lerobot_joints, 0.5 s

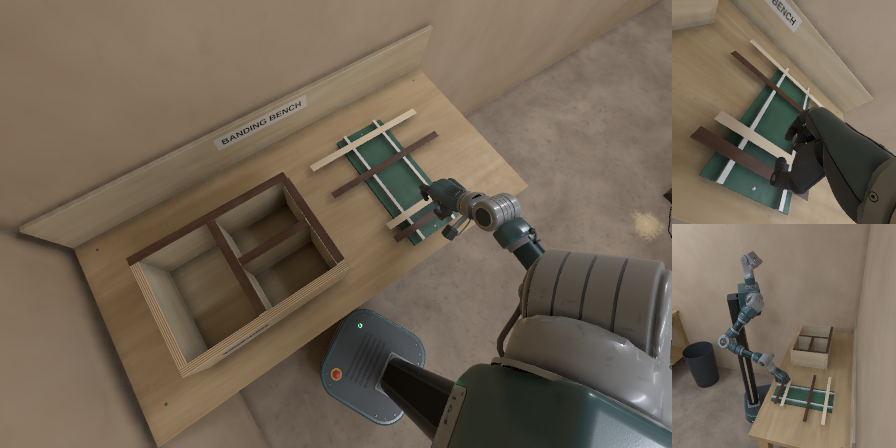R joints -48 5 44 115 41 -41 -14, 164 -459 870, 2 -7 -100, 89 -46 4, 17, tips 17 24 106, 17 69 108, 7 44 74, -10 40 66, -21 39 60. Torso joints 866. Base. Camera 275 -32 1645, 12 -30 -95, -88 -48 4
{"j1.pos": -47.9, "j2.pos": 5.3, "j3.pos": 44.5, "j4.pos": 114.6, "j5.pos": 40.7, "j6.pos": -41.2, "j7.pos": -13.8, "grip.pos": 17, "thumb_x.pos": 16.7, "thumb_y.pos": 24.4, "thumb_z.pos": 106.5, "index_x.pos": 17.0, "index_y.pos": 68.7, "index_z.pos": 108.0, "middle_x.pos": 6.6, "middle_y.pos": 43.6, "middle_z.pos": 74.4, "ring_x.pos": -9.9, "ring_y.pos": 40.3, "ring_z.pos": 65.8, "little_x.pos": -21.3, "little_y.pos": 38.7, "little_z.pos": 59.6, "t1.pos": 865.9, "forward.pos": 0.0, "left.pos": 0.0, "turn_left.pos": 0.0}

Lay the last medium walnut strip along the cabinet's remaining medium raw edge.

{"j1.pos": -48.2, "j2.pos": 6.9, "j3.pos": 42.9, "j4.pos": 106.4, "j5.pos": 46.5, "j6.pos": -37.4, "j7.pos": -18.5, "grip.pos": 18, "thumb_x.pos": 16.4, "thumb_y.pos": 24.9, "thumb_z.pos": 106.3, "index_x.pos": 16.9, "index_y.pos": 68.6, "index_z.pos": 108.0, "middle_x.pos": 6.6, "middle_y.pos": 43.6, "middle_z.pos": 74.1, "ring_x.pos": -10.0, "ring_y.pos": 39.6, "ring_z.pos": 65.8, "little_x.pos": -20.6, "little_y.pos": 38.8, "little_z.pos": 59.0, "t1.pos": 866.6, "forward.pos": -0.1, "left.pos": -0.1, "turn_left.pos": 0.0}
